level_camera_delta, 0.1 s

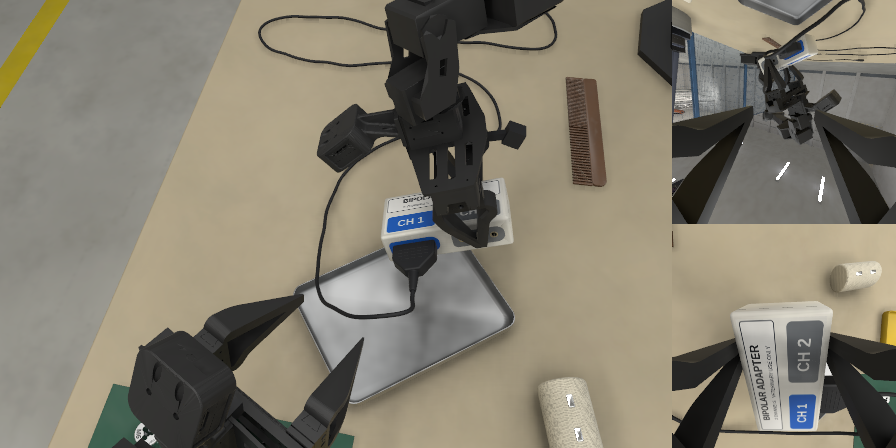R 125 500 302, 33 90 -29, -11 -27 -96, 60. L -16 419 159, 62 18 76, -78 5 62, 56. Camera 611, -1 86 51, 100 2 0

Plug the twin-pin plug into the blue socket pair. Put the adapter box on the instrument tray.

R490509493510482520496 L500500500500500500499
